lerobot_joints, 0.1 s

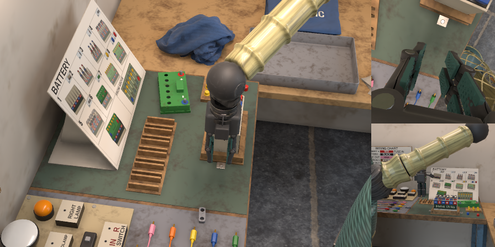R joints 127 41 57 130 -73 -69 -41, 547 -114 125, 0 -1 -100, -89 -46 0, 34. Torso joints 604. Camera 124 715 1133, 38 -60 -70, -83 -55 2
{"j1.pos": 127.1, "j2.pos": 41.1, "j3.pos": 56.6, "j4.pos": 129.5, "j5.pos": -72.6, "j6.pos": -68.9, "j7.pos": -40.7, "grip.pos": 30, "t1.pos": 604.1}

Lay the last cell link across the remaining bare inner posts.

{"j1.pos": 124.9, "j2.pos": 35.4, "j3.pos": 58.0, "j4.pos": 129.5, "j5.pos": -73.5, "j6.pos": -65.8, "j7.pos": -36.2, "grip.pos": 30, "t1.pos": 604.0}
